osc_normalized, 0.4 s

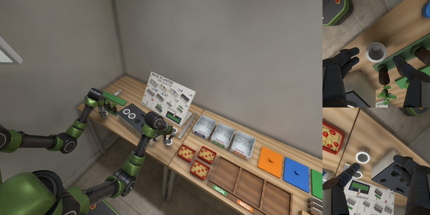R 641 -242 152, 10 17 -98, -63 77 7, 73, tips 0 -46 146, 12 45 147, -12 44 147. L 628 305 81, -1 0 -100, 64 77 0, 73, tips 0 45 145, 12 -44 147, -12 -45 147. Base. Camera 163 -526 976, 60 38 -71, 55 -83 2

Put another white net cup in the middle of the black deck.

[0.000, 0.000, 0.000, 0.000, 0.000, 0.000, -0.17, 0.000, 0.000, 0.000, 0.000, 0.000, 0.000, 0.000, 0.000, 0.000, 0.000, 0.002, -0.067, 0.000, 0.000, 0.000, 0.08, 0.000, -0.034, 0.000, 0.000, 0.033, 0.000, 0.000, 0.033, 0.000, 0.000, 0.000, 0.000]
